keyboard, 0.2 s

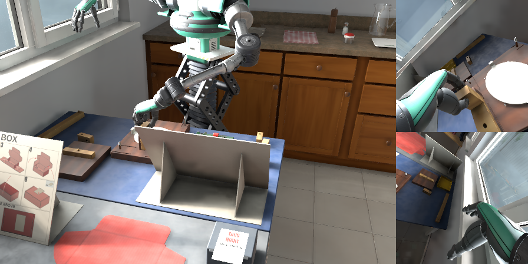R -511 384 1790, -1 100 0, -55 0 -83, 96, tips 15 -12 123, 21 106 124, 4 106 125, -13 107 122, -28 104 102. L -197 643 1273, -15 99 5, 94 15 -31, 17, tips 16 -31 124, 23 -63 125, 7 -62 125, -10 -42 56, -22 -42 51. Base. Camera 1542, 0 46 89, 100 0 0

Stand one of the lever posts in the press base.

L> f5 x15
